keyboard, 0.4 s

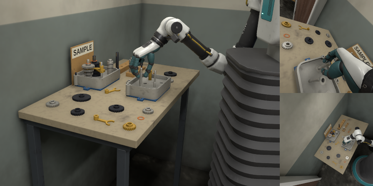R 21 372 1177, -7 100 0, -95 -7 -31, 19, tips 15 30 124, 24 64 125, 6 64 125, -10 40 65, -21 40 59. Base. Camera 1261, 1 36 93, 100 -4 0

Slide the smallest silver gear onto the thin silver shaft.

> r47 x1
